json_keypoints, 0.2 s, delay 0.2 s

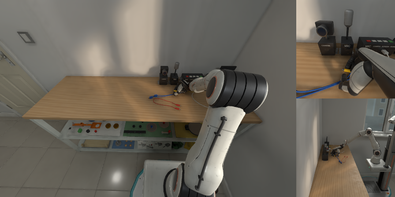R 726 -57 -2, 15 48 -86, 95 -32 -2, 10, tips 26 44 155, 25 89 156, 9 61 105, -14 57 94, -30 55 85. Base. Camera 23 159 614, 71 2 -71, 3 -100 0
{"arm": {"points": [708.2, -115.3, 101.8, 711.7, -52.3, -1.3, 740.4, -62.1, -1.9], "thumb": [26.0, 43.7, 154.5], "index": [25.1, 89.1, 156.2], "middle": [9.0, 61.4, 105.4], "ring": [-14.2, 57.3, 93.6], "little": [-30.1, 55.2, 84.6]}, "base": [0.0, 0.0, 0.000]}

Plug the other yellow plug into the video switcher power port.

{"arm": {"points": [705.0, -116.5, 97.0, 708.1, -53.8, -6.4, 737.0, -63.5, -6.9], "thumb": [23.2, 43.8, 154.4], "index": [24.2, 90.0, 157.0], "middle": [9.0, 61.5, 105.3], "ring": [-14.3, 57.3, 93.7], "little": [-30.0, 55.9, 83.8]}}
